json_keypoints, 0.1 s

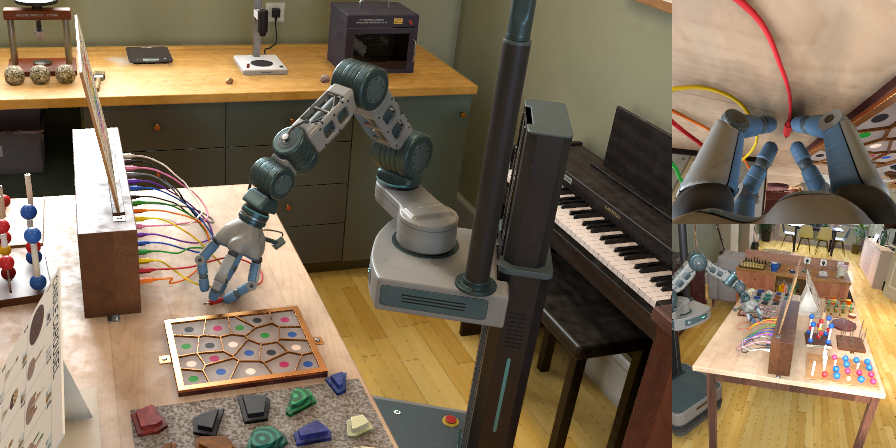R 468 299 27, 33 35 -88, -9 94 34, 33, tips 0 -26 157, 26 0 157, 0 26 158, -26 0 158. Base. Camera 37 1670 925, 12 -88 -45, -98 -17 7
{"arm": {"points": [428.5, 257.1, 131.8, 470.6, 274.4, 17.7, 465.9, 324.1, 35.9], "thumb": [0.0, -26.1, 157.4], "index": [26.2, 0.0, 157.4], "middle": [0.0, 26.1, 157.7], "ring": [-26.0, 0.0, 157.6]}, "base": [0.0, 0.0, 0.000]}

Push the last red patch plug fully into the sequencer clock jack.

{"arm": {"points": [428.5, 257.0, 131.7, 470.6, 274.1, 17.4, 465.9, 324.3, 35.8], "thumb": [0.0, -26.4, 157.6], "index": [26.6, 0.0, 157.5], "middle": [0.0, 26.8, 157.8], "ring": [-26.1, 0.0, 158.1]}}
